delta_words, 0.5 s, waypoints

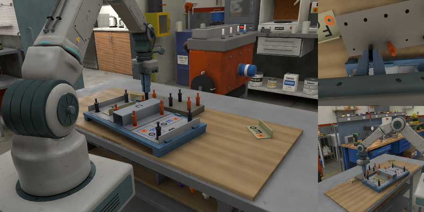R -67 309 1040, -1 100 -1, 69 0 -72, 8. Camera 1254, -2 35 94, 100 5 0

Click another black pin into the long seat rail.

R left 2 up 48 near 3 close 8
